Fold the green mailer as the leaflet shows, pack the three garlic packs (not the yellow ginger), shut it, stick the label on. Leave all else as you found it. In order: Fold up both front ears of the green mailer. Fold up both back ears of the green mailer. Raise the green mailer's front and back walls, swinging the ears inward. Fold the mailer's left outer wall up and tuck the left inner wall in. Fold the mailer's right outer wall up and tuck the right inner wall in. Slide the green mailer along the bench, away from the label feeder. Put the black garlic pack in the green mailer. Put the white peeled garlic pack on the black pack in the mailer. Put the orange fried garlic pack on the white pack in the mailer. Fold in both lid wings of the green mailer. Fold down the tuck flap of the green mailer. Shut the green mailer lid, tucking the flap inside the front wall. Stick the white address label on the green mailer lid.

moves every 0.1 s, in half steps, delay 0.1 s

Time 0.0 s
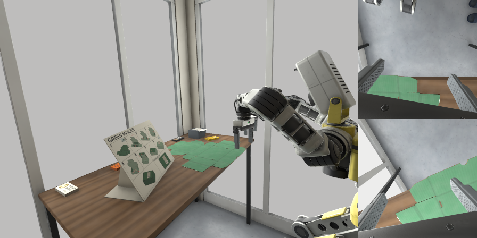C509 R610573523500600500421500438110e681530528 L572568451500600500422500438110e561511380

hold
R500496500 L500496500
R500486500e500486500 L500486500e500486500
R500472500e500470500 L500472500e500470500
R500458500e500460500 L500460500e500460500
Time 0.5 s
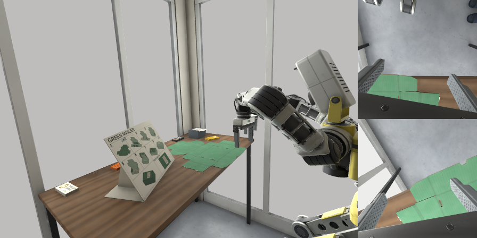C509 R610571523500600500421500438110e681529528 L572565451500600500422500438110e561510380

R500450500e500456498 L500450500e502456500
R500450500e500454498 L500450500e502456500
R500456500e500458500 L500456500e500458500
R500458500e500458500 L500458500e500458500
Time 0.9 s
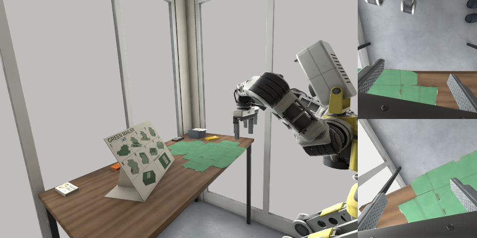C509 R610560523500600500421500438110e681519528 L572555451500600500422500438110e562500380

R500458500e500458500 L500458500e500458500
R500458500e500458500 L500458500e500458500
R500462500e500460500 L500460500e500458500
R500460500e500460500 L500460500e500458500
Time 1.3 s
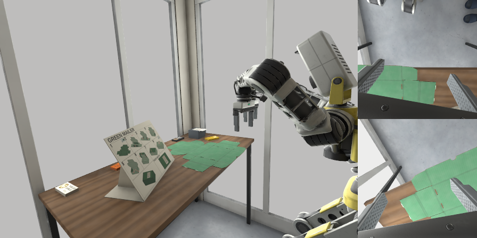C509 R610551523500600500421500438110e681510528 L572546451500600500422500438110e562491380

R500460500e500460500 L500460500e500458500
R500458500e500458500 L500458500e500458500
R500462500e500458500 L500460500e498460500
R500468500e500462502 L500468500e496462501
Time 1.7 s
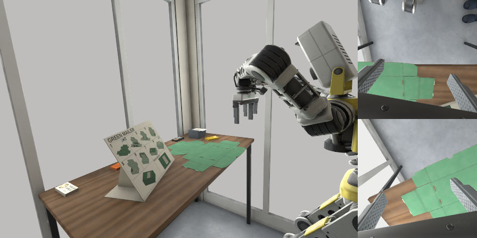C509 R610542523500600500421500438110e681501528 L572537451500600500422500438110e562482380

R500482500e501474504 L500484500e496472501
hold
L500500500
hold
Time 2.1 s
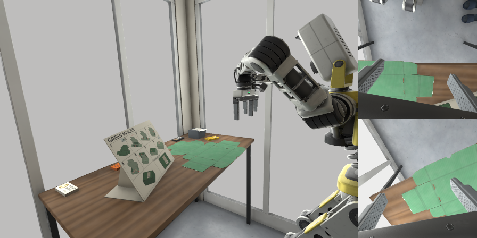C509 R610539523500600500421500438110e681495529 L572534451500600500422500438110e561476380

hold
hold
B500500502
B501500507
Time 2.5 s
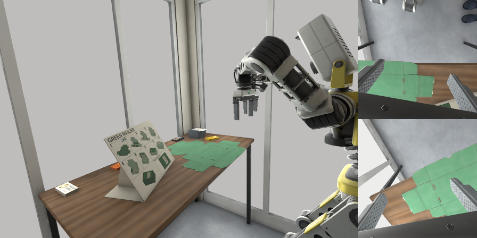C509 R610539523500600500421500438110e681496529 L572534451500600500422500438110e561477380

B502500515
B503500524
B504500533
R498498498 L500500498 B506500542
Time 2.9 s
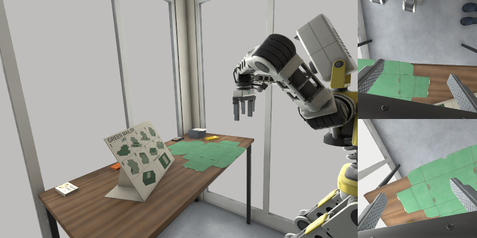C509 R604539521500600500425500434110e676496530 L570534447500600500425500434110e563476376

B507500549
L498500498 B507501556
R500500500 B508501562
B509501568
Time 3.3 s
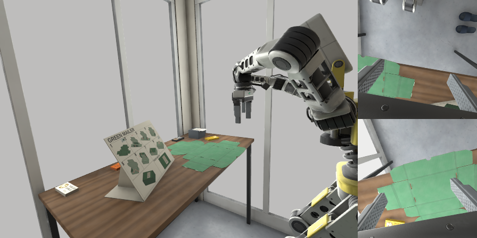C509 R587539511500600500436500423110e658495531 L564534433500600500436500423110e568477363

L500500500 B509500572
B510500576
R500500498 B510501579
B511501581
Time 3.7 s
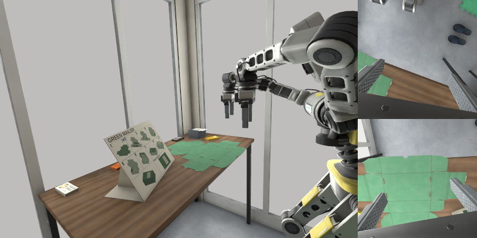C509 R566539494500600500454500411110e631495530 L561534413500600500455500411110e580477346

L500500498 B511501582
B511501583
B510501582
B510501580
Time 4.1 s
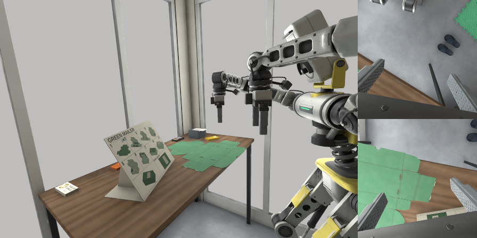C509 R547539470500600500478500403110e602496520 L563534390500600500478500402110e597477330

B510500577
B510500574
B509501569
B508501564
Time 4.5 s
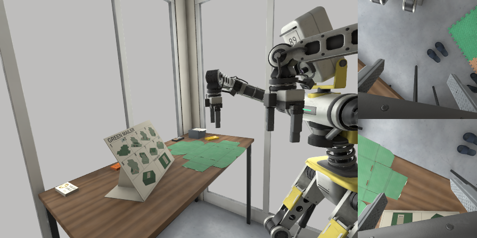C509 R535539444500600500501500400110e577496506 L569534370500600500501500400110e617477319

L500500500 B507500558
R500500502 B507500551
B506500543
B505500535
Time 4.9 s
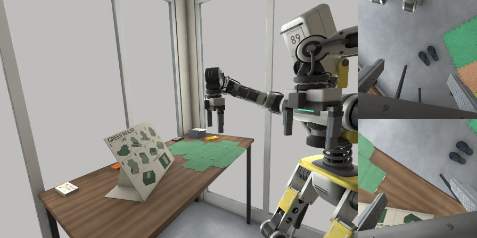C509 R531539424500600500517500402110e561496491 L577534357500600500518500402110e633477314

R500498502 B503500527
B502500519
L498500502 B501500510
R500500502 B501500501
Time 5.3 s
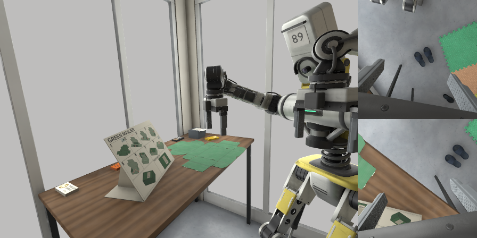C509 R530539415500600500525500403110e554495483 L581534351500600500525500403110e641477313

B503500491
B507500480
B510500469
R498502500 L496500501 B513500460
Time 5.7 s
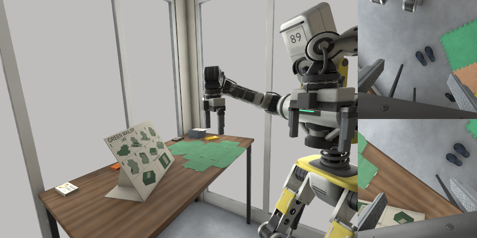C509 R528539420500600500521500402110e554495485 L576534353500600500521500402110e637477313

B516499451
B518499443
R498500502 B520499436
R500500502 L500500502 B522499430
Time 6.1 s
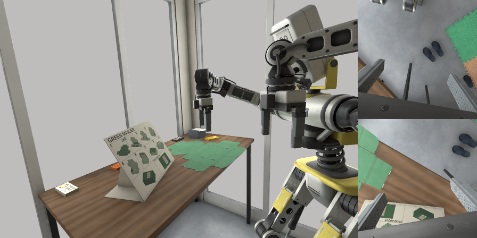C509 R522539437500600500505500400110e557496496 L558534364500600500506500400110e615476314

B524498425
B525498422
B526498420
L500500500 B526498419
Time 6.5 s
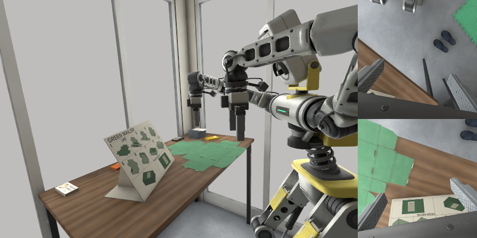C509 R517539464500600500483500401110e565496514 L536534385500600500483500401110e581476323

R500500502 B526498420
R500500502 B525498423
B523499427
B521499431
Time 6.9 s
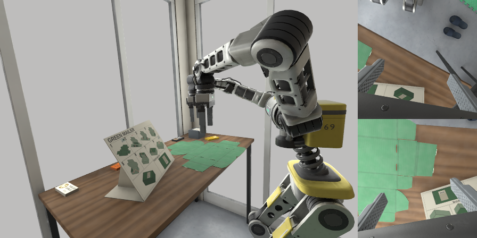C509 R519539493500600500460500408110e577496530 L519534411500600500460500408110e547476341

B520499437
B518499444
B515499453
R500500498 B512499462
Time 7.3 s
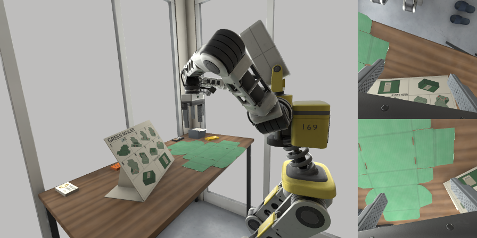C509 R525539514500600500444500417110e590496540 L510534434500600500444500417110e524476361

B509500472
R500500498 L500500498 B506500482
L499500496 B502500492
R499498496
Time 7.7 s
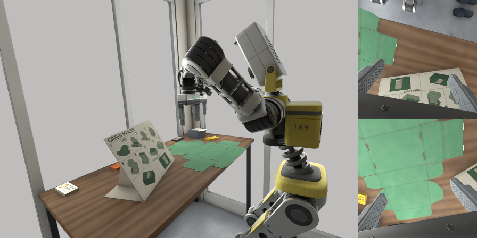C509 R528539522500600500438500422110e596496544 L508534443500600500438500421110e514476371

R500498498
hold
hold
hold
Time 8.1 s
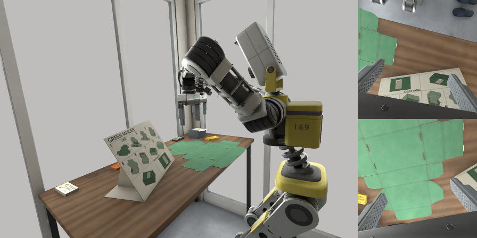C509 R528539522500600500438500422110e596496544 L508534443500600500438500421110e514476371

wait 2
L498500500
L492502500502498502500
L484504499507494505500
L478506501512490508500
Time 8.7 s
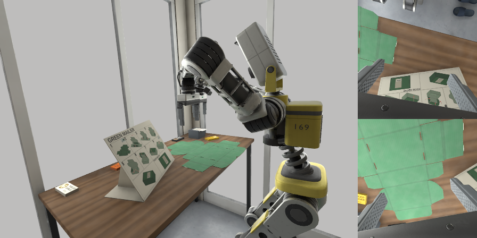C509 R528539522500600500438500422110e596496544 L507534443499600501439500421110e514477371

L470508502514488509500e506508478
L462510502517486511500e507510474
L453512501521484512500e505518466
L447512501526482515500e506524462
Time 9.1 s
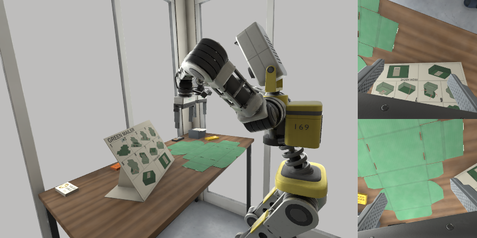C509 R528539522500600500438500422110e596496544 L499536443491599512447506416110e515479366

L445512501530480516500e508528458
L444512503532482516500e507534456
L444512505536484517500e505542456
L447510511540484516500e505550454
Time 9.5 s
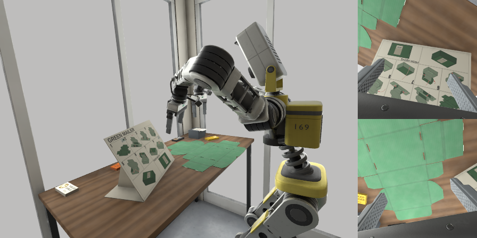C509 R528539522500600500438500422110e596496544 L487539444477592532457520412110e516485357

L454508516542488516500e505554456
L464506524546492513500e504560460
L478502533549496512500e501568463
L495496544553502511500e497574468
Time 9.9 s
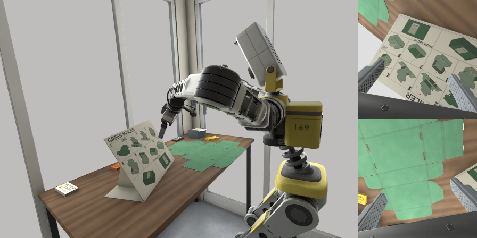C509 R528539522500600500438500422110e596496544 L478540448465574558461544419110e517497348

L511486555557510511500e495582475
L527470562562518512500e493588485
L542452567563526518500e490586492
L555434566562532524500
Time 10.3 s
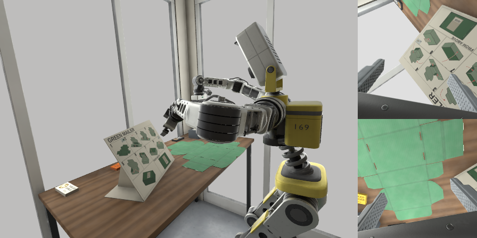C509 R528539522500600500438500422110e596496544 L482536460467539586450570449110e516514343

L561420559561536530500e480578512
L565412546557536539500e480564521
L570410535553536548500
L577420527548536555500
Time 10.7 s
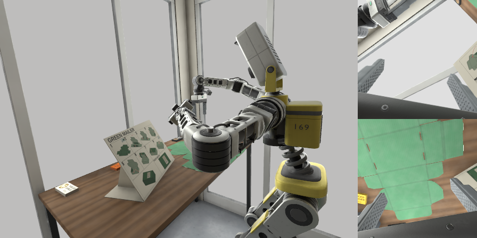C509 R528539522500600500438500422110e596495544 L496518472489492599425566497110e512531345

L582432520543536563500e470544545
L591450514538538568500e469536547
L599472512535538570500
L606494511529538572500
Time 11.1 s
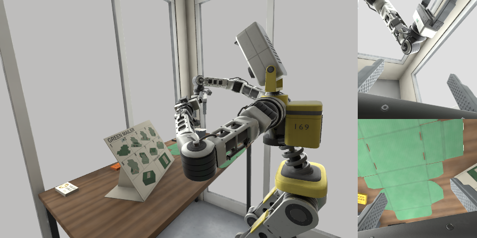C509 R528539522500600500438500422110e596495544 L514505476528465590409520536110e506540355

L608516508524540575500
L605540505520542576500
L595562505513542575500
L582578503507540576500
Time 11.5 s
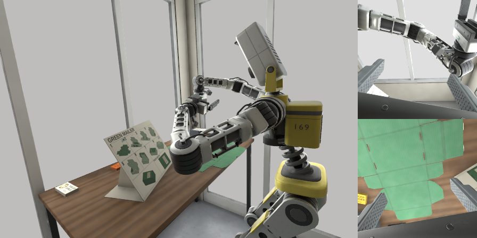C509 R528539522500600500438500422110e596495544 L537511477569478569429465560110e499543368

L566590503504538577500
L547600501500536578500
L525602501495534577500
L504602501493532575500
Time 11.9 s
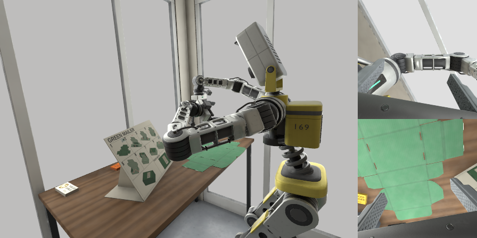C509 R528539522500600500438500422110e596495544 L550530478586522546478436573110e493538382

L486596501491528573500
L467586501490524569500
L453574499487520568500
L445562499487518564500
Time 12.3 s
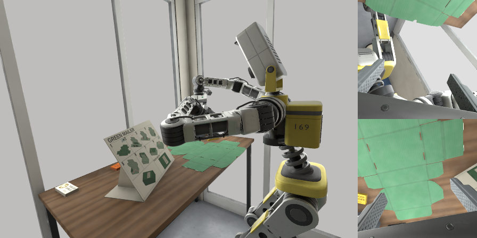C509 R528539522500600500438500422110e596495544 L546550478569567526527442577110e490531394

L439550500488514560500
L437538501489512555500
L439524500488508549500
L443514501488506543500
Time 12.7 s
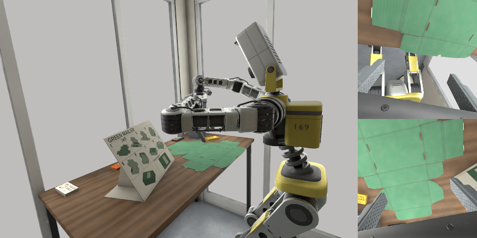C509 R528539522500600500438500422110e596496544 L532560478536592513555468577110e490523403

L447508503492504538500
L455504501492502532500
L465500499493502524500
L473498499495502517500
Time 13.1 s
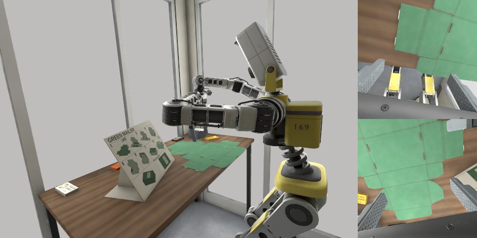C509 R528539522500600500438500422110e596496544 L522562478510599506563489577110e491517408

L484498499499500513500
L494500501499500506500
L498500500
hold
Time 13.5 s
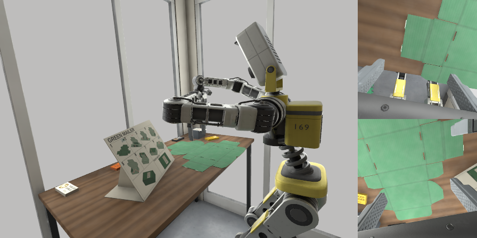C509 R528539522500600500438500422110e596496544 L519562478503600504564495576110e491515409

hold
R502500500500502500500
R509506502500510500500
R517512505500524500496
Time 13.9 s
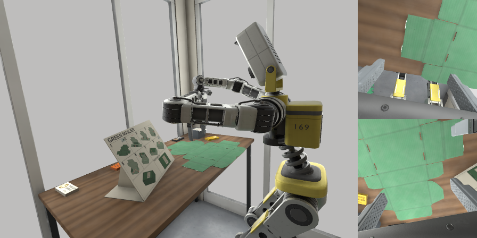C509 R529539522500600500437500423110e596496544 L519561478503600504564495576110e491515409

R535522511500546498500
R552532516498566498500
R560538516498578498497
R563540518500582498494e561504526
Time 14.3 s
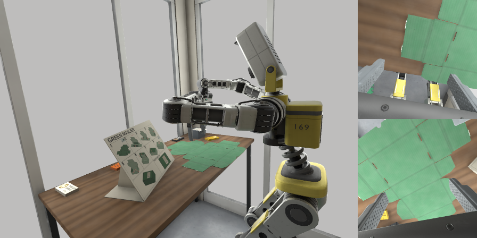C509 R537545524500600499412500452103e603497548 L519561478503600504564495576110e491515409

R563540518500584498500e562504524
R563540518498584498500e566508523
R563542518498584498500e566512521
R565542517498584498494e565514517
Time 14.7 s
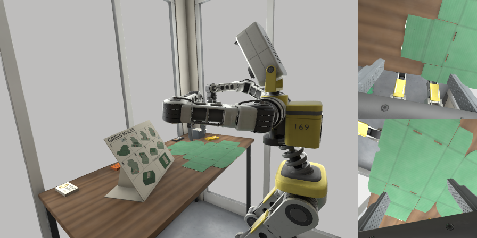C509 R551554528501600498401501512100e617498553 L519561478503600504564495576110e491515409

R565540517497584496500e566518515
R563540518499584496500e566518511
R561540518500584498500e567522509
R563540518500584498495e571522506 L502500500
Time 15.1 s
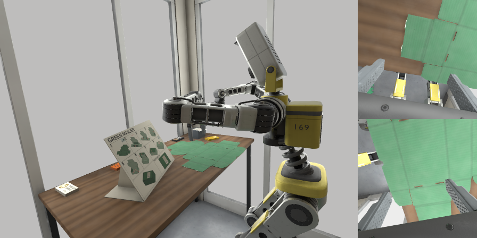C509 R565563532500600496427503568094e631502557 L519562478503600504564495576110e491515409

R563540518498584498500e570526502 L508510500
R563540518498584498497e571530498 L519522502500500500492
R563540518500584498500 L533542503
R563540518499584496497 L548558504500500500493
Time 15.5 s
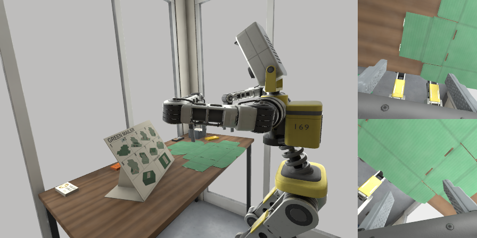C509 R578571535498600495481504598086e646508557 L521565479503600504564495576102e491516410

R563542518497584496500 L556568505
R561542518498584498497 L558570504500500500493
R557546517500576498500 L558570504
R550550514500564498500 L558570506500500498494
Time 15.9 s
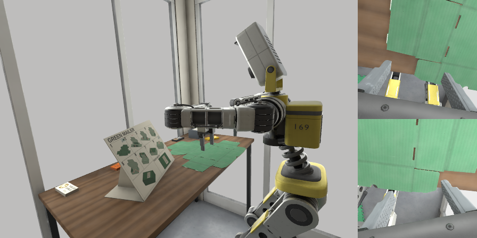C509 R592580539497600495542506591080e662517554 L534579480503600504564495576088e492522416

R533560510500542498500 L556570505
R515564505500520498500 L552564504
R504554501 L540548504
R500534500500502500500 L525530503
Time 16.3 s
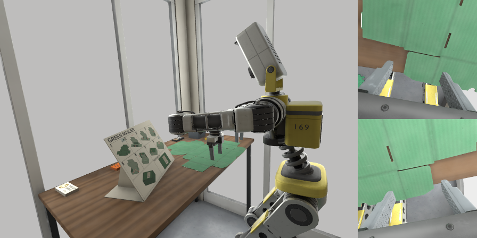C509 R598593541497600496564505577080e670523551 L545594480504600503564495577082e495530424

R500516500 L511514502
L502504500502500500497
L500500500502500500497
hold
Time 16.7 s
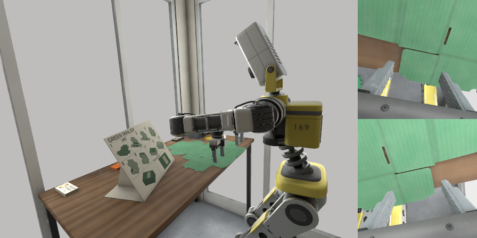C509 R598597541497600496565505576080e669523551 L547596481504600504564494577079e496533427

hold
hold
R498506500 L500506500
R496516501 L498514500
R496528501 L498528500
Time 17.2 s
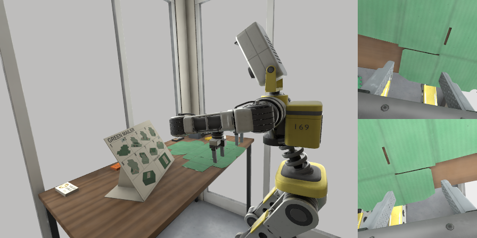C509 R598597541497600496565505576080e669523551 L547597481504600504564494577079e496533427

R496536501500498500500e487510507 L498536502e502512502
R498536500 L500536502
R498530498 L500528502
R498518498 L500520500
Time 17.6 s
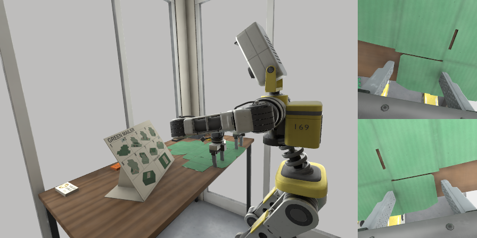C509 R597605541497600496564505577080e666525553 L547604481504600504564494576079e496536427

R500510500 L500512500
R500512500
hold
hold
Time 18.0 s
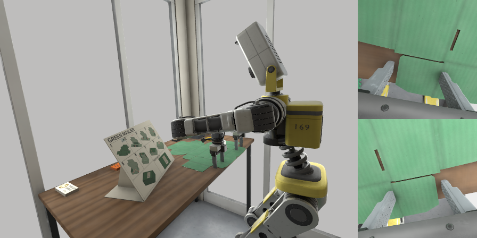C509 R597605541498600497564504577080e664525553 L547605481503600504564495577079e497537428

R494506493 L506506507
R489502486496500503500 L511502514
R489496486 L511494514
R494490489 L506490507
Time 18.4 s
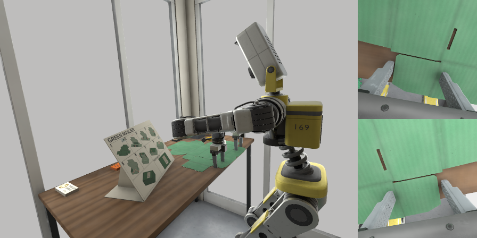C509 R596605539498600497564504577080e663525554 L548605483503600503564496577079e497537429

R494490489498504502500 L494490501502504498500
R490494484498508502500 L484494499502506500500
R485498475498510502500 L469498498502510500500
R483498467498512502500 L463500497502514498500
